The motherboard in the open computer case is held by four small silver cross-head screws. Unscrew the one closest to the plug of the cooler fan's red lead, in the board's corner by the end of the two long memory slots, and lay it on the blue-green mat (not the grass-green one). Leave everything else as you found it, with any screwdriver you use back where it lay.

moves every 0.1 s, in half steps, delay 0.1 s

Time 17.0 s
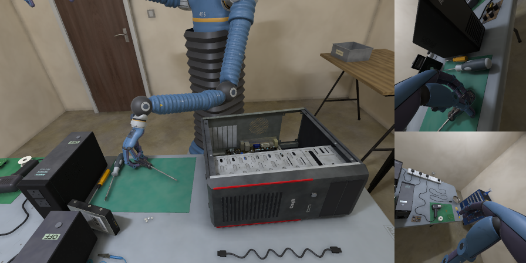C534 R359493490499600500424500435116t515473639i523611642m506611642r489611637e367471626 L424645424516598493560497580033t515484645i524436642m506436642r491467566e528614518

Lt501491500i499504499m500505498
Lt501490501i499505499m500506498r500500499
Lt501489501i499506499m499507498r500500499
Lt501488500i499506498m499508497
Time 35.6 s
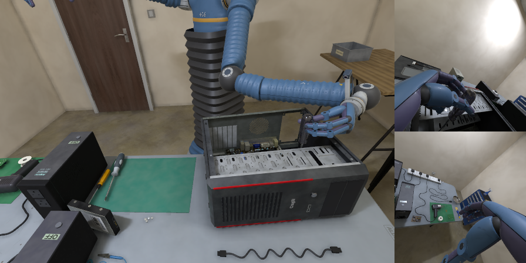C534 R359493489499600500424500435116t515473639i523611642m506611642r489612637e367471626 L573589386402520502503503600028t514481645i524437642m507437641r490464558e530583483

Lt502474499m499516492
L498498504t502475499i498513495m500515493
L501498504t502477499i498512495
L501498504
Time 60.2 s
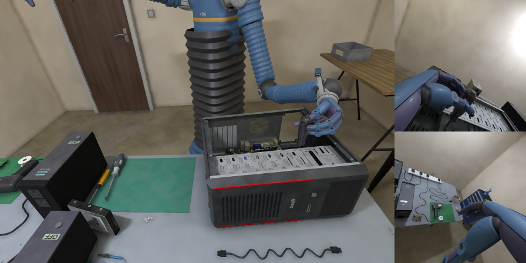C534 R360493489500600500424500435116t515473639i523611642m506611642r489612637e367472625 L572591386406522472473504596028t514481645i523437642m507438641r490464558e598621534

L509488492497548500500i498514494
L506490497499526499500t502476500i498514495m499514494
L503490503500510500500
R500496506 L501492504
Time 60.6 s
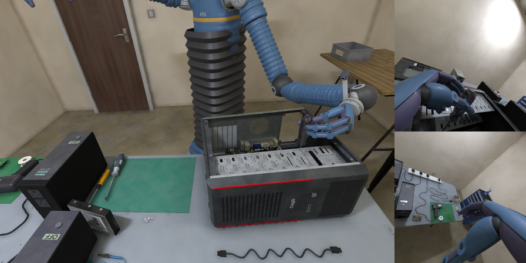C534 R360493489500600500424500435116t515473639i523611642m506611642r489612637e367472626 L573590386402522501502505600028t514481646i523437642m506438641r490464558e605614525

Lt502473498i498515494m500515493
Lt502469497i498516493m500516492
hold
Lt502470498i498516494m499516493
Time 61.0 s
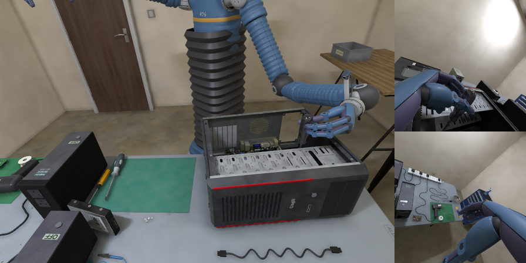C534 R359493489500600500424500435116t515473639i523611642m506611642r489612637e367472626 L573590386402521502503505600028t514481645i524437642m507438641r490464558e605614524

L500496500t503473499i498515494m499515493
Lt503475500i498514495m499514494
Lt503477500i498513495
Lt502477499m500513494
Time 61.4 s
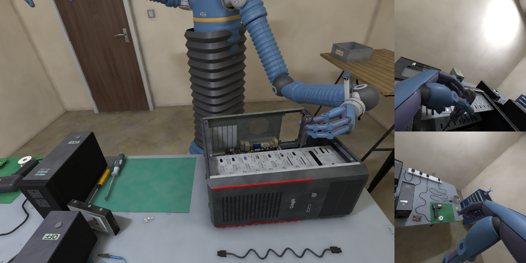C534 R359493489500600500424500435116t515473639i523611642m506611642r489612637e367472626 L573590385402521502503505600028t515481646i524437642m506438641r490464558e604614524

Lt502473498i498515494m500515493
Lt502470498i497516494m499516493
L504496502t502470498m499515493
L506496500t502472498i498515494
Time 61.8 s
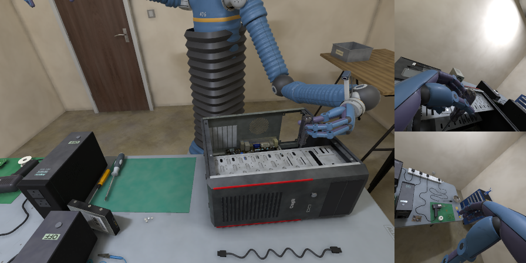C534 R359493489500600500424500435116t515473639i523611642m506611642r489612637e367472626 L573590385402521502503505600028t514481646i523437642m506438641r490464558e604614524

L507496502t502473498
L507496502t502474499i498514495m500514493
L504496502t502476500m499514494
L500498503t502478500i498513495m499513494
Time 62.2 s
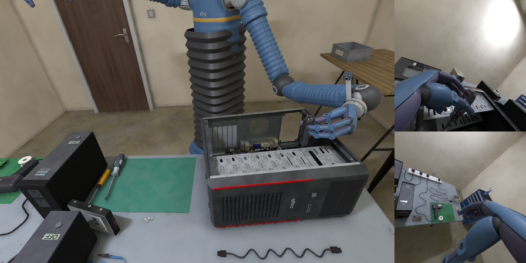C534 R360493489500600500424500435116t515473639i523611642m506611642r489612637e367472626 L574590385402521502503505600028t514481645i523437642m507438641r490464558e605614524

L500500503t502479500i498512496
L500502503t502477499i498513495
L500504503t501476499
L500506503
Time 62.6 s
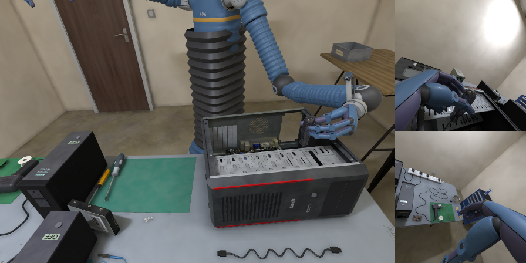C534 R359493490500600500424500435116t515473639i523611642m506611642r489612637e367472626 L574591385402521501503505600028t515481645i523437642m506438641r490464558e605614524

hold
hold
L497506506501488499500t500478499
L494506511500472497500
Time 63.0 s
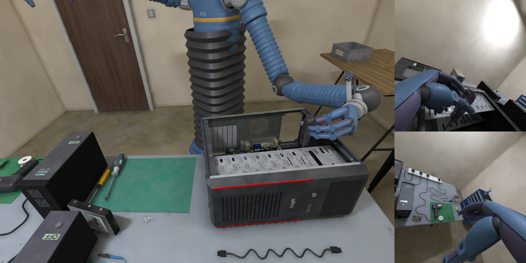C534 R359493489500600500424500435116t515473639i523611642m506611642r489612637e367472625 L575591385402521500502505600028t516481645i523437642m506438641r490464558e604615525

L492506518500452497500
L491506520501436499500t499479500
L490506518501432499500t498480500i499512496m499512495e404562582
L487504515500434497500t498481500e361554562
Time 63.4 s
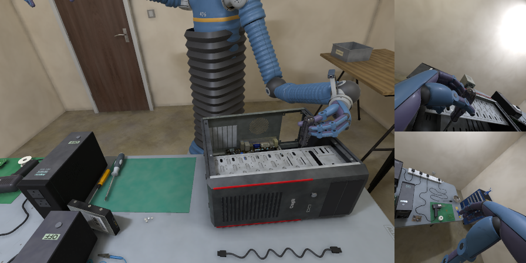C534 R359493490500600500424500435116t515473639i523611642m506611642r489612637e367472625 L574591385409523465465506594029t516481645i523437642m506438641r490464558e592626541

L485504514500434497500e319542541
L486504511500436500500e283524523
R500498503 L486504508500436500500t497481500m500511495e275502511
L486504508501436499500e288482508
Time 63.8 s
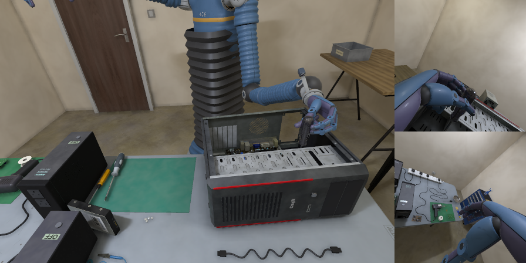C534 R359493489500600500424500435116t515473639i523611642m506611642r489612637e368472625 L573591386435524428427507568029t516481645i524437642m506438641r490464558e551631547

R503494506 L486504508501438499500e298462501
L489504505500442500500t497479499i498513495m499512494e306444493
L490504504501446501500t497478499e310424481
R501496501 L489504502501454501500t497477499m499513494e325412475
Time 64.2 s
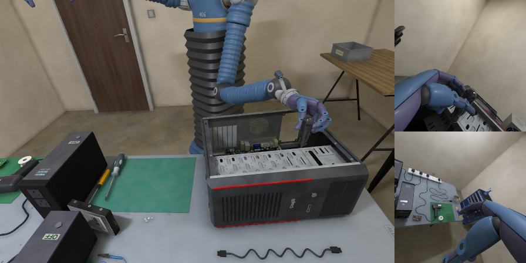C534 R359493490500600500424500435116t515473639i523611642m506611642r489612637e368471625 L573591386471524407405507531029t516481645i524437642m506438641r490464558e513621546

L490504501500466500500e365420476
L493504501501476499500t497478499e400432479
L499504501501480499500e416436478
L500504503500480500500
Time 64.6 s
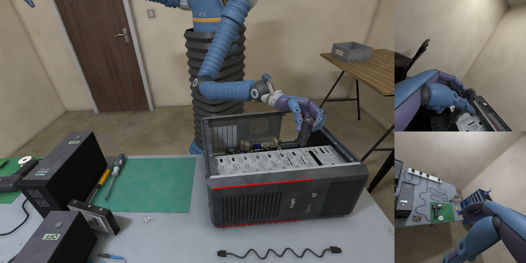C534 R359493490500600500424500435116t515473639i523611642m506611642r489612637e368471625 L572591386493524403401507509028t516481645i524437642m506438641r490464558e491608541

L499502501500480500500t497479500m500512495
L497502500500480500500
R500498503 L499502501500480500500
L501500501501482501500t496478499
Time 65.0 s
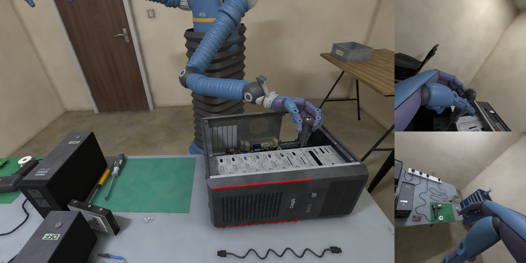C534 R359493489500600500424500435116t515473639i523611642m506611642r489612637e368471625 L573591385506523403400507495028t516481646i524437642m507438641r490464558e472586533

L506500500501484499500t496475499i497514495m499513495
L503502503501486499500t496474498m499513494
L490502501501490501500
R503496503 L493502501501490501500i498515494
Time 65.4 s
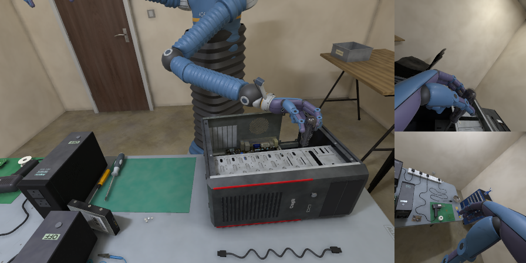C534 R359493490500600500424500435116t515473639i523611642m506611642r489612637e368471625 L573591385516523404401507485028t515481645i523437642m506438641r490464558e459553518

L499504501503488500500t497476499
R503496500 L497504503503488500500t497477499i498514495
L496504501501488501500t497479499m500512494
L499504501500488500500
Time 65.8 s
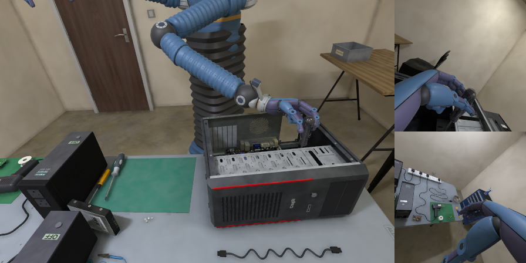C534 R359493490500600500424500435116t515473639i523611642m506611642r489612637e368471625 L572591385524524406403507477028t515481645i523437642m506438641r490464558e459528506

L499504501500488500500t496480500i499513496m500512495
L500504503501488501500
L499504501501488501500m500511495e518456472
L499502501500482500500
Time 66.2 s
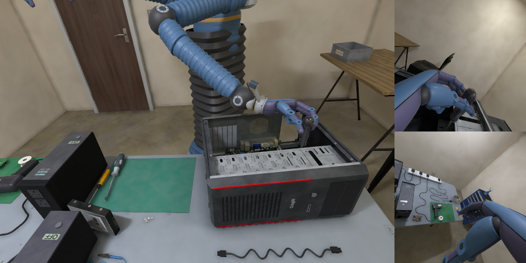C534 R359493490500600500424500435116t515473639i523611642m506611642r489612637e368471625 L572591385532524408405507469028t515481646i524437642m507438641r490464558e462516500

L496502498500462500500t497477498i497514494m499513494e551428438
L492504494501444499500t497475498i497515494
L493504496503446500500t498474498
L496502498503462503500t498475499
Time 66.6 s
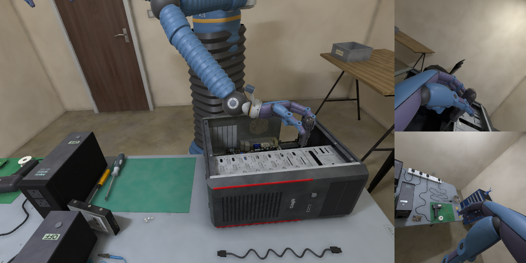C534 R359494490500600500424500435116t515473639i523611642m506611642r489612637e368472625 L572591385557523421418507443028t514481645i524437642m507438641r490464558e474501487

L500504500501480501500t498477500i498514495m499513495
Lt498479500i498513495m499512495
R498498504 Lt497481499
R498498504 Lt497479499
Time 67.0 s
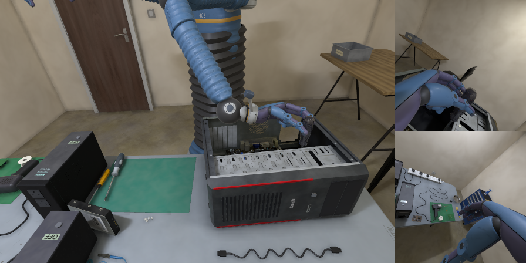C534 R360493489500600500424500435116t515473639i523611642m506611642r489612637e368472625 L572591385567524429426507433028t515481646i524437642m507438641r490464558e477499485

L501502504t498476499i497514495m499513495
L503494503
L503486503500502500500t498477499
L503484506500512500500
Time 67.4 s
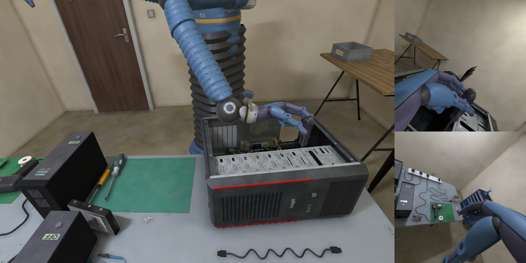C534 R359493489500600500424500435116t515473639i523611642m506611642r489612637e368472625 L572590385566524429426507433028t513481645i523437642m506438642r490464558e477498485

L504484507500526500500t501479500m500513494
L507486510499546499500t504479500i499513495e439552555
L510488510497560500500t504480500i499512495e424594574
Re503506489 L508494512500550500500t504478499e438608569
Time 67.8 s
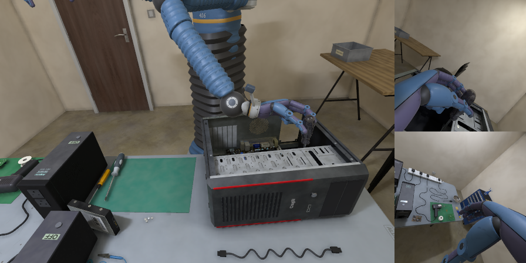C534 R359493489500600500424500435116t515473639i523611642m506611642r489612637e368472626 L572588384547524415412507453028t511481645i524438642m506437642r490464558e465507496

L507502510501528501500t503476499i498513495
L503492503500516500500
L507504504500512500500t504477500i498512495
L505500506499512499500
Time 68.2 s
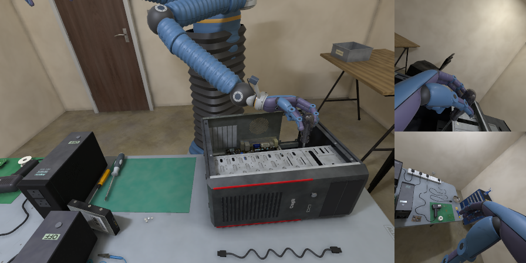C534 R359493490500600500424500435116t515473639i523611642m506611642r489612637e368472625 L572589385528525407404507473028t512481645i524438642m506437642r490464558e459526506

L504494504499512499500t504479500i498512496
L504492504499512499500
L504492504500512500500
L507494504500510500500
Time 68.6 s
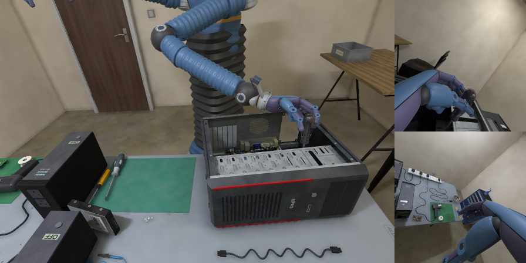C534 R359493489500600500424500435116t515473639i523611642m506611642r489612637e368472625 L572588385520524405402507482028t514481645i524437642m506438641r490464558e458549517

L510494505499510499500
L507496504497512500500
L500500506499512501500
L500496506500512500500
